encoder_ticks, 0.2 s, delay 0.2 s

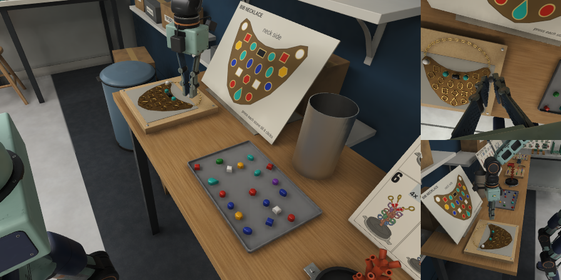R joints -34 45 -10 90 9 46 -2, 523 249 90, 0 -1 -100, 39 -92 1, 12. Torso joints 400. Base. Camera 163 -380 489, 44 64 -63, 83 -56 2
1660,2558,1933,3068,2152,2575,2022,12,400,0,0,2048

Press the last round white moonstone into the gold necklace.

1662,2594,1952,3047,2150,2553,1999,0,400,0,0,2048
